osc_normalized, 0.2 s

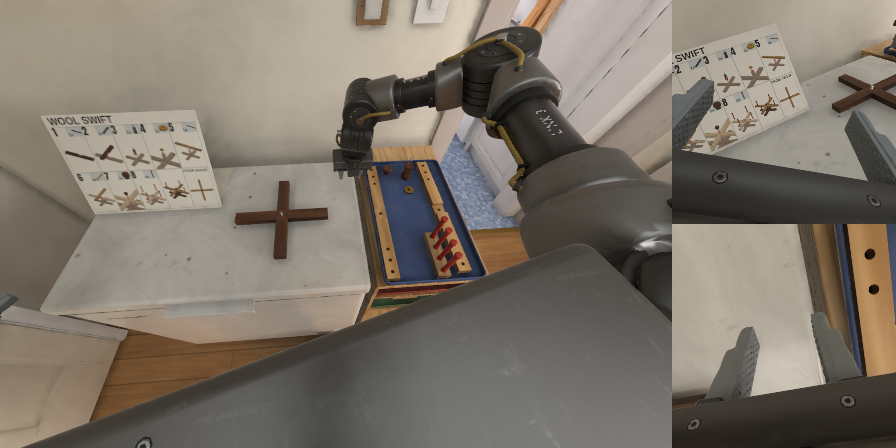R 621 -241 944, 31 -8 -95, -25 -97 0, 45. L 410 480 1144, 77 -63 -8, -61 -68 -41, 110. Base. Head -19 57. Camera 117 -22 1491, 52 -18 -84, -32 -95 0

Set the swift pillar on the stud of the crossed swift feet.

[0.005, -0.281, 0.056, 0.020, 0.107, 0.002, 0.19, 0.000, 0.000, 0.000, 0.000, 0.000, 0.000, -1.00, 0.000, 0.000, 0.000, 0.000, 0.000]
